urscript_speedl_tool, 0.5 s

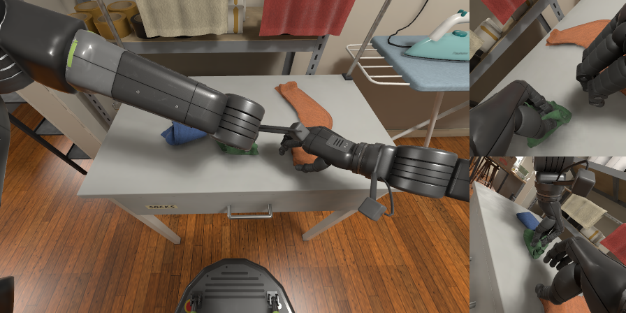R 141 377 255, -34 89 30, -67 -45 58, 40, tips 15 19 125, 21 74 125, 4 75 125, -13 75 122, -27 77 109. L 36 393 314, 1 100 5, -15 5 -99, 3, tips 14 -34 125, 21 -52 126, 5 -53 125, -13 -49 122, -28 -49 110. Base. Head 0 46. Camera 1251, 0 82 57, 100 0 0

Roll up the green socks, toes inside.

speedl(in_tool([0.000, 0.000, 0.000, 0.00, 0.00, 0.00]), a=5) # right
rq_move(148) # right
set_thumb([0.000, 0.000, 0.000]) # right
set_index([0.000, 0.000, 0.000]) # right
set_middle([0.000, 0.000, 0.000]) # right
set_ring([0.000, 0.000, 0.000]) # right
set_little([0.000, 0.000, 0.000]) # right
speedl(in_tool([0.002, -0.003, -0.018, -0.39, 0.00, -0.12]), a=5) # left
rq_move(255) # left
set_thumb([0.000, 0.000, 0.000]) # left
set_index([0.000, 0.000, 0.000]) # left
set_middle([0.000, 0.000, 0.000]) # left
set_ring([0.000, 0.000, 0.000]) # left
set_little([0.000, 0.000, 0.000]) # left
set_base([0.000, 0.000, 0.000])
set_head([0.00, 0.00])
